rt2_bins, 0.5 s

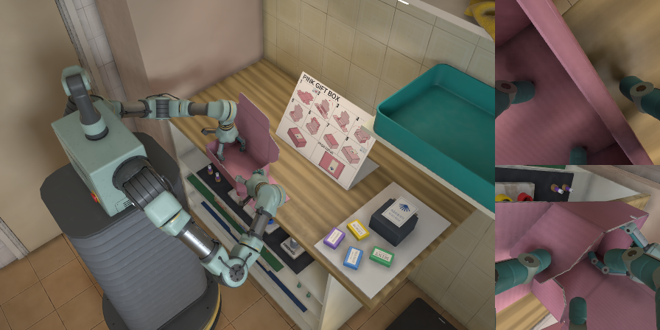R 439 -168 878, 21 80 -56, 24 52 82, 55, tips 0 -36 146, 31 18 147, -30 18 147. L 506 59 820, 1 8 -100, 14 99 8, 88, tips 0 50 147, 40 -28 147, -49 -28 147. Base. Camera -184 -1024 2191, 38 53 -76, 77 -63 -5

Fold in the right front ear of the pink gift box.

0 126 189 129 122 119 156 157 128 128 128 128 128 128 128 128 128 128 128 128 128 128 128 89 128 128 128 131 130 128 132 130 128 128 128 128
